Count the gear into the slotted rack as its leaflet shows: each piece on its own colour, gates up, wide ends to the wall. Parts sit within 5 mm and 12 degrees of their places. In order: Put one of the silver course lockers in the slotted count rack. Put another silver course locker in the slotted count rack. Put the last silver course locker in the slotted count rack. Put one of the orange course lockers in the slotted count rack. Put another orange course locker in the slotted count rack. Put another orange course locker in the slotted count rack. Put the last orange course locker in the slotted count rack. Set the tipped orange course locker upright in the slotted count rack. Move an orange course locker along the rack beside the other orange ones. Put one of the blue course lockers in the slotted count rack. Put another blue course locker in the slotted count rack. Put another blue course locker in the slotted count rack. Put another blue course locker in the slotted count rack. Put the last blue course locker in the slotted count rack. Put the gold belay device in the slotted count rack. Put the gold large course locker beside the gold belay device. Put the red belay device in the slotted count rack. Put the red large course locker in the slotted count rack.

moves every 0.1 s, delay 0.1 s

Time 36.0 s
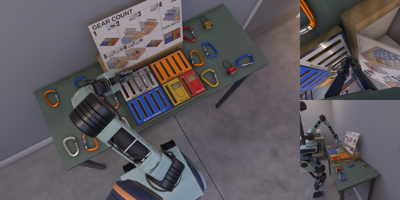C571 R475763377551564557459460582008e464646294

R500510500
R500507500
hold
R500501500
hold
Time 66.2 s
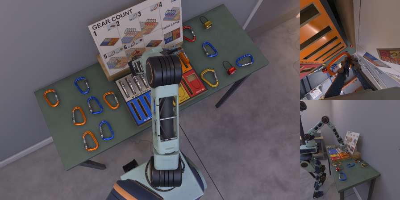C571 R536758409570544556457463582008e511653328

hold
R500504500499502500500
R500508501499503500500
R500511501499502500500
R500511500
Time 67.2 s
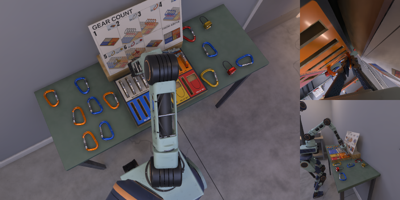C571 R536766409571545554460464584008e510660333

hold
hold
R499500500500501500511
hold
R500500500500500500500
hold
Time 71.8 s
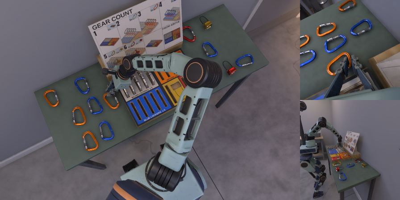C571 R450777360452587487474500597009e542663330

hold
hold
hold
hold
R500493500
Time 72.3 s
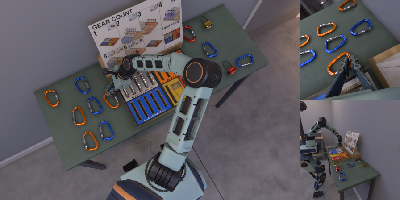C571 R450777360452587487474500597008e542663330

R500485500
R502473501501500499500e504486488
R506462504502500497500
R516455509504500493500
R526454515507501488500
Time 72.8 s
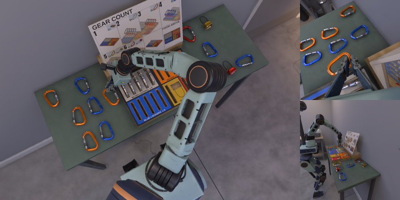C571 R452763361455589490475498597008e543656325

R537460522511502482500
R546470527514502478500
R551481530515503476500
R555488532516503474500
R557493533517503472500e472487485
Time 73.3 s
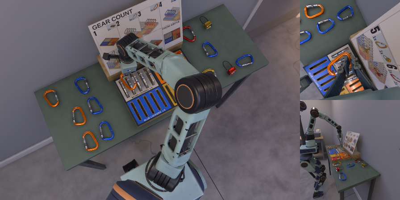C571 R475746374490599513476485596008e532636305

R557496534518503472500e475494494
R557500534518503473500e477499502
R557502533518503473500e480504511
R555505532518503473500e483510520
R552508530517502474500e485517528
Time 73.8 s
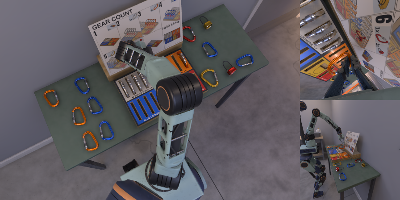C571 R507744392539582542469468590008e519634304

R545513527515501477500
R537517522513501481500
R526521515509501487500
R516523509505500492500
R508520504502500496500
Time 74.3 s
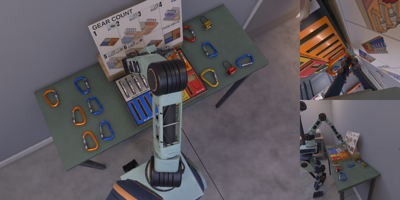C571 R527753404564553556460461583008e513645320

R502514501501500498500
R501506499
hold
hold
hold
R499505500
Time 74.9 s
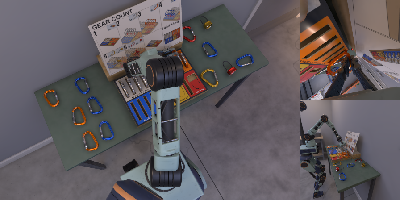C571 R529757405565550556459461582008e512650325

R499510500500501500500
R499513500
R499513500
R500512500e502508508
R500511500
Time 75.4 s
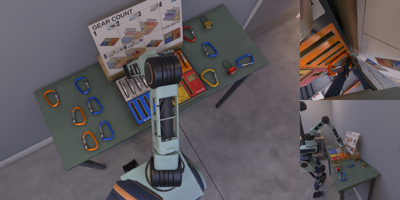C571 R528763405566550556460461583008e511654328

R500510500
R500508499
R500504499
hold
hold
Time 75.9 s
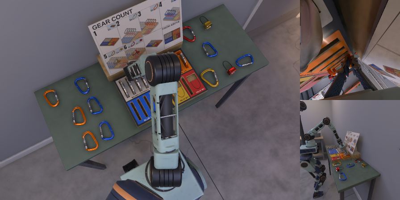C571 R528767405566550556460461583008e511657331

R500500500500500500511
hold
hold
hold
R497498499
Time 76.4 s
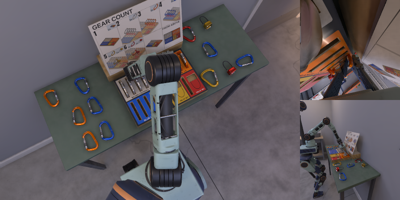C571 R528767405566550556460461583019e511657331

R492495496
R488489493500500500505
R486483492
R486479492501502501500
R489478491503504501500
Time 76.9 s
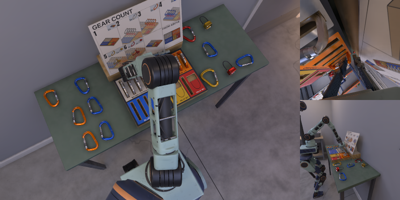C571 R523761402566550556460460583024e509653328

R484479487508508503500
R474483480515514506500e485498496
R463486473522520509500e476505501
R454489467526524511500e466512503
R449492462529527511500e459516504
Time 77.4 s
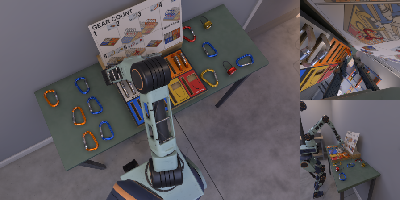C571 R509751391573544552486436575024e502650324

R448494461530528512500e457520503
R447497462530528512500e458521501
R446498461530528512500e458522499
R447499461530528512500e455519490
R448500461531528512500e451515480
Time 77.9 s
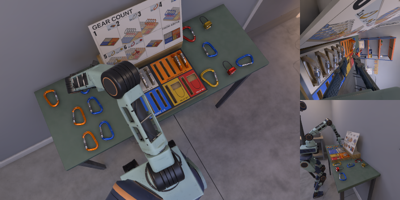C571 R479749370586539533532408524024e480659324

R447501461531527512500e454513476
R447501462530527512500e458512473
R447502462530527513500e464513474
R446502461530527513500
R447504461530527513500
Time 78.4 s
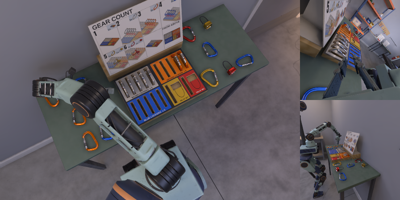C571 R450750348588547511546426452024e456667311

R448506463530527512500
R447509463530527512500
R449513464529526512500e481513482
R454516467526523511500e484513484
R461520473522520510500e483513480
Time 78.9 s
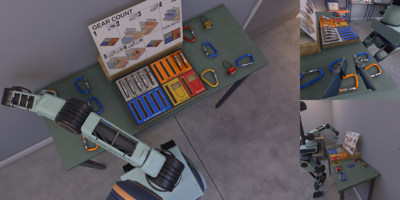C571 R421754328578563500520475405024e443674300

R470524479517516508500e483513476
R480527486512510505500e487513479
R490524494506505503500e491512489
R496518499502502502500
R500510500
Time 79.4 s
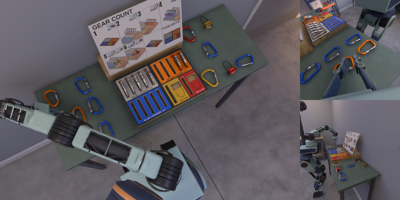C571 R409766319571571500501500400024e435682290

hold
hold
hold
R502505500
R503510499
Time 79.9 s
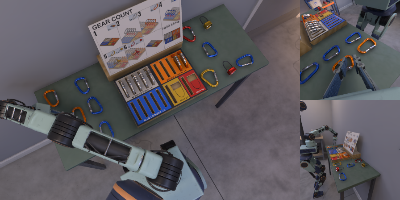C571 R409768319570571500501500400024e435683290

R503514498501499500500
R503516498
R503513498
R501509500
R500504500
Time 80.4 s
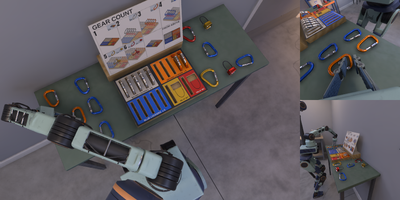C571 R411775318571571501502500400024e434685290

hold
R500500500500500500476
hold
hold
hold
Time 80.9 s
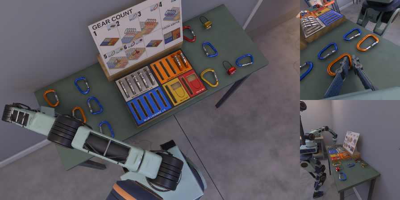C571 R411776318571571501502500400009e434685290

hold
hold
hold
hold
R500493500
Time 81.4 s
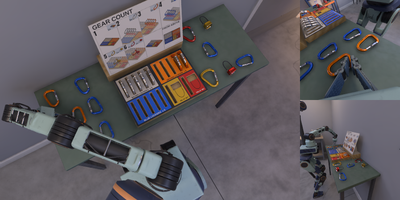C571 R411776318571571501502500400008e434685290

R500485500
R501471501499499499500
R505460504497497498500
R513451510493492497500
R523447518489487494500
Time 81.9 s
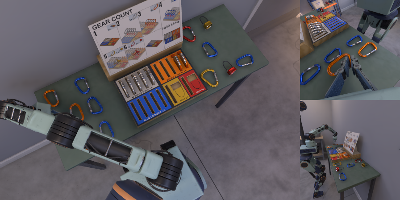C571 R412762320571570502506497400008e436679289

R533453524484481491500e519473511
R540462529479476489500
R546470535476473487500
R548477537476471487500
R548484537475470487500
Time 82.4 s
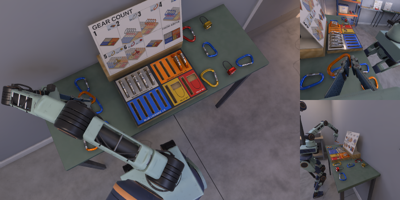C571 R433740335580559511541459419008e448662294

R549489537475470487500
R549494538475470487500
R548496537475470487500e531478509
R548498537474470487500
R548500537474470488500
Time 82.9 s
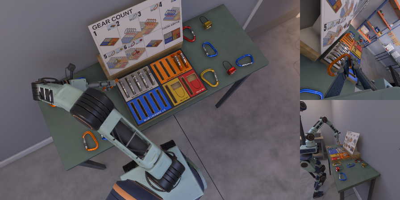C571 R460735355581549532557421478008e463650299

R549501538474469488500
R549502537475469488500
R548503536475470488500
R548505536474470488500
R548507537474470488500
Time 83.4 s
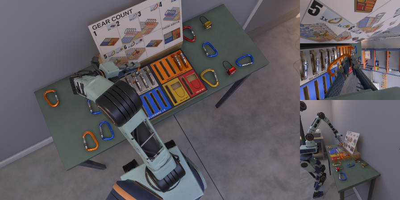C571 R487736376568552552529416546008e482638299

R548509536475471488500
R547513536475471488500
R545518534476471489500
R538522529480476491500
R531526523484481493500
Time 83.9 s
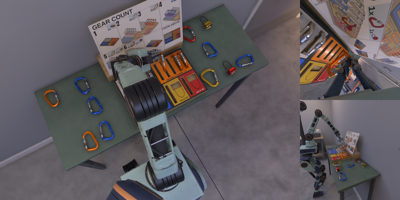C571 R513743395552564557477447581008e499633300

R520528515490487495500
R511528508495492498500
R504522504498496499500
R501514502499499500500
R500507500
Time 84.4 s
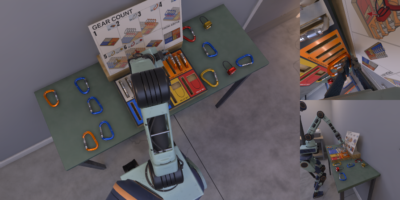C571 R521756401546569556459460582008e502638309

hold
hold
hold
R499504500500501500500
R498509500
R498512500500501500500
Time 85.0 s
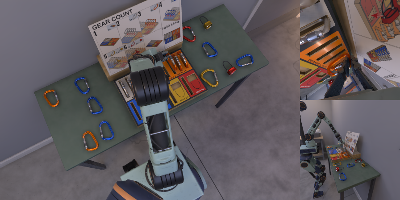C571 R521758401546569556460460582008e501639311

R500512500
R500512499e501506509
R500511500
R500510500
R500508500
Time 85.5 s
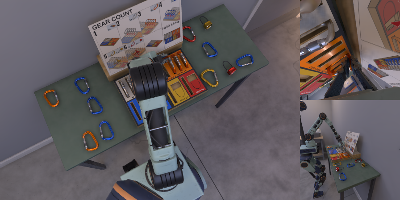C571 R520765401547569556460460583008e500643316

hold
R499502500
hold
hold
R499500501500500501511
hold
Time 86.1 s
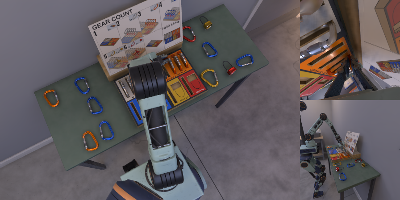C571 R521766401547569556461460583008e500644317

hold
hold
R500500499
R495497497
R490493494500500499505
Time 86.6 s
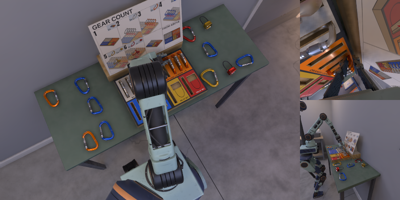C571 R520766401546569556461460583019e500644317

R487489491
R488486487
R495482480502502501500
R500480472504505503500
R494480461509512506500
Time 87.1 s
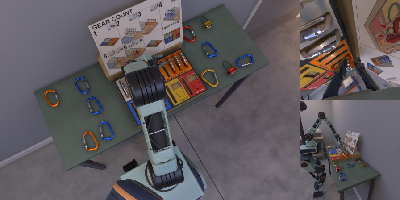C571 R515760394547568556461459583024e499639310

R483482453515519508500
R472486449520525510500
R466490448523529513500
R462493449524531514500
R459495450524532514500
